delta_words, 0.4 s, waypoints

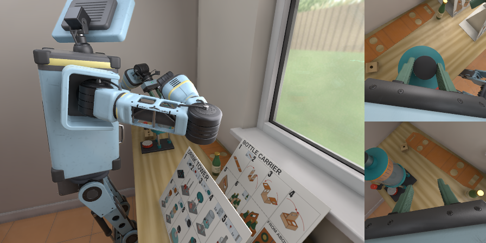R -17 315 892, 21 77 61, 94 1 -34, 54. L -144 323 1083, 49 81 -33, -57 1 -82, 47. Base. Camera 641, -1 40 92, 100 1 0

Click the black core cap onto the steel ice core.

R right 0 L down 10 close 10
